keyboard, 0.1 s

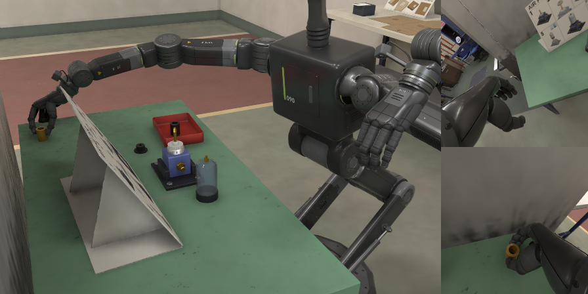R -578 620 1339, -11 88 -46, -97 0 24, 28, tips 15 25 125, 24 67 126, 7 68 125, -10 40 66, -21 39 60. L 297 410 768, 0 100 0, 82 0 57, 52, tips 15 -13 124, 21 -80 125, 4 -80 125, -12 -81 122, -28 -83 109. Base. Camera 652, 0 45 89, 100 0 0

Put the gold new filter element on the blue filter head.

R> x17 thumb 0 3 -2 index 0 -1 -1 middle 0 -2 -1 little 1 0 0
